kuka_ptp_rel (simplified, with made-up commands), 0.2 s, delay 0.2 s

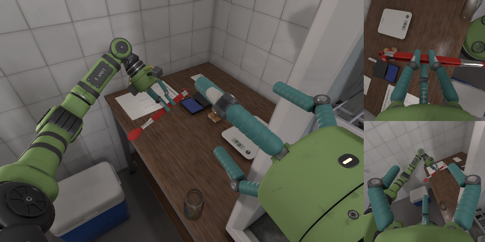R joints 77 14 -31 125 -104 67 9, 356 104 518, 19 98 -12, 96 -15 25, 102. L joints 34 66 2 69 -81 101 -56, 482 472 217, 38 -59 -71, -77 -63 11, 20. Torso joints 604. Camera 211 -10 665, 41 60 -69, 83 -55 1

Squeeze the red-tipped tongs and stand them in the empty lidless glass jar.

R: PTP_REL {A1 -0.16, A2 0.05, A3 -0.02, A4 -0.01, A5 0.01, A6 -0.06, A7 -0.14}
L: PTP_REL {A1 -5.14, A2 -0.91, A3 5.48, A4 3.88, A5 4.31, A6 -0.86, A7 -4.11}
L: GRIP(0.0)
